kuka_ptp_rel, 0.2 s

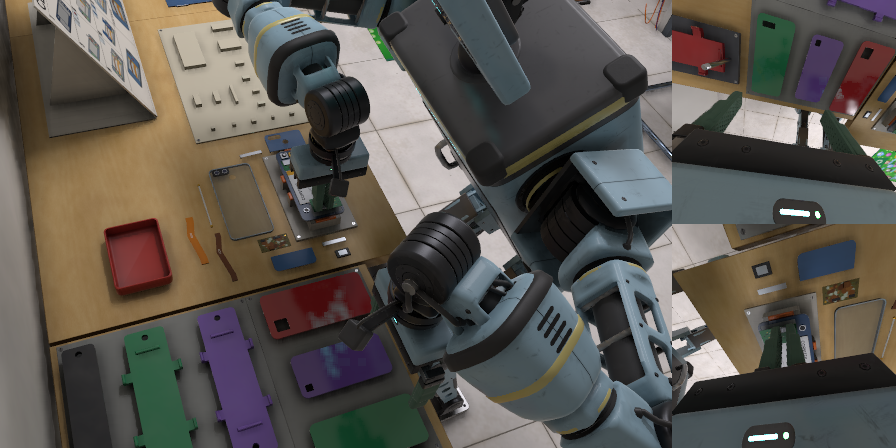R joints 135 15 -90 119 -79 88 14, 358 -6 51, 1 -1 -100, 100 -1 1, 8. L joints 135 69 -73 123 110 -111 58, 391 327 152, 0 0 -100, 0 -100 0, 110. Torso joints 319. Base. Camera 654 612 867, -29 -55 -79, -93 35 9

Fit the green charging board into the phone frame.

R: PTP_REL {A1 -0.72, A2 0.28, A3 -0.47, A4 0.32, A5 -0.77, A6 -0.54, A7 -0.27}
R: GRIP(7.0)
L: PTP_REL {A1 0.00, A2 0.05, A3 0.01, A4 0.02, A5 0.01, A6 0.00, A7 -0.02}
